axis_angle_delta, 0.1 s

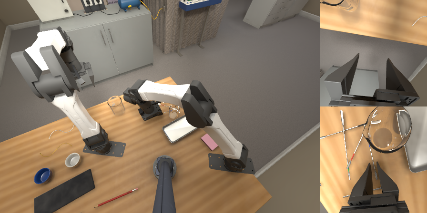R 282 47 839, 15 -23 -96, -88 -48 -2, 17. L 320 450 952, 1 2 -100, -55 84 1, 75. Camera -90 9 1453, 55 7 -83, 12 -99 0

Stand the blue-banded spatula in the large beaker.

right position: 0.0 0.1 -0.5; rotation: 0.92 -0.39 0.01 0.1
left position: 0.0 0.0 0.0; rotation: 0.27 -0.45 -0.85 0.1
